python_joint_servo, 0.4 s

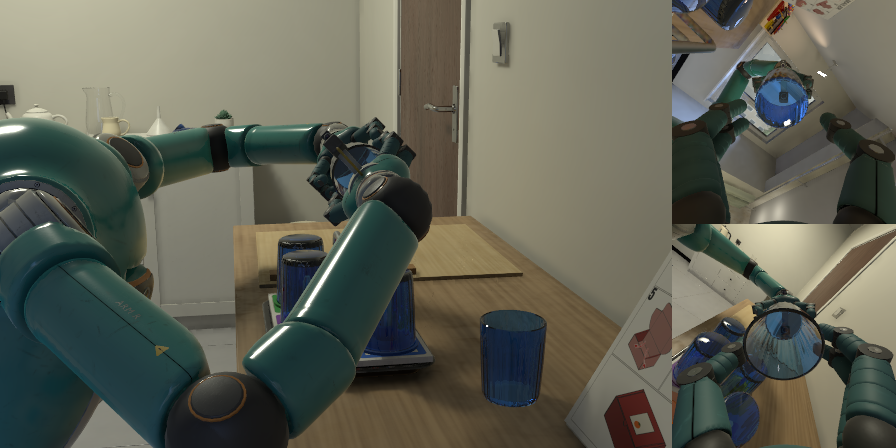R joints 69 68 -17 119 140 -40 -4, 457 -42 260, 1 100 0, 71 0 70, 69, tips 0 -44 145, 12 42 147, -12 41 147. L joints 80 85 -39 117 -2 40 -38, 459 69 262, -2 -100 3, 71 0 71, 81, tips 0 50 145, 12 -49 147, -12 -48 147. Torso joints 318. Base. Camera 296 -1071 436, 12 97 -22, 99 -12 -1
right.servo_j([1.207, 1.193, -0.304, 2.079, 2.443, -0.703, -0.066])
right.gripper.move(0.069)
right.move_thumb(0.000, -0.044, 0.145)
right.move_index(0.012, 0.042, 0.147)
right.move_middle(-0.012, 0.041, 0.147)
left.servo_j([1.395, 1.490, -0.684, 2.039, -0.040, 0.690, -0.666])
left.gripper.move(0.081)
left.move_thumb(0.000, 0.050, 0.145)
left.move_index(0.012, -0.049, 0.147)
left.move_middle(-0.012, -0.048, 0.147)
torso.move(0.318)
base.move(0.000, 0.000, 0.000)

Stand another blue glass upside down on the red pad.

right.servo_j([1.206, 1.191, -0.303, 2.080, 2.444, -0.701, -0.068])
right.gripper.move(0.054)
right.move_thumb(0.000, -0.018, 0.141)
right.move_index(0.012, 0.021, 0.144)
right.move_middle(-0.012, 0.020, 0.144)
left.servo_j([1.455, 1.400, -0.734, 2.040, -0.097, 0.626, -0.635])
left.gripper.move(0.070)
left.move_thumb(0.000, 0.044, 0.145)
left.move_index(0.012, -0.044, 0.147)
left.move_middle(-0.012, -0.044, 0.147)
